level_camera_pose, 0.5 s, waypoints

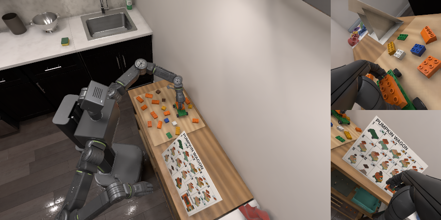R -104 1007 169, 0 100 0, 94 0 33, 81, tips 13 -10 103, 18 89 104, 3 90 105, -11 90 102, -24 88 86. L 129 1162 823, 0 100 1, -27 -1 96, 58, tips 13 -5 105, 20 -76 105, 5 -76 105, -9 -35 47, -18 -35 43. Base. Camera 2068, 2 83 55, 100 -2 0
R474752292500600500594500533081t500500500i500500500m500500500r500500500l500500500 L532790456500600501473499596058t500500500i500500500m500500500r500500500l500500500 B500500500

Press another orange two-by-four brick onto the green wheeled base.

L533796456500600501473499596044t501479498i500511500m500511499
